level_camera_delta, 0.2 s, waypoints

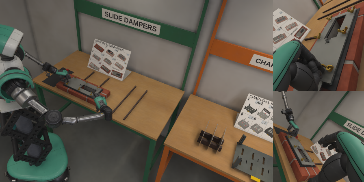R -205 1158 1165, -31 76 57, -35 -65 68, 96, tips 15 -8 124, 21 102 125, 4 103 125, -13 103 121, -27 98 105. L -517 1325 1592, 34 94 -4, -93 33 -17, 0, tips 21 -44 80, 18 -46 124, 6 -44 74, -10 -40 66, -22 -39 60. Base. Camera 1397, 5 66 75, 100 -8 0

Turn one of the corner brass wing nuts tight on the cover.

R500500500500500500501t500500500m500501500r500501501l499503498 L506499487t500500500i499498501m500500500r500500500l500500500 B500500500
